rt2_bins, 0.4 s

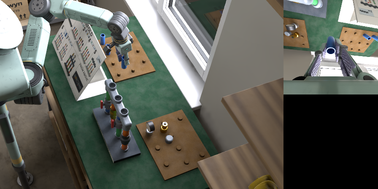R 667 39 1020, 18 3 -98, -15 99 1, 24. Base. Camera 121 -1113 2431, 30 53 -79, 91 -40 8

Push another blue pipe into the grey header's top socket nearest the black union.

0 104 61 159 128 127 89 254 128 128 128
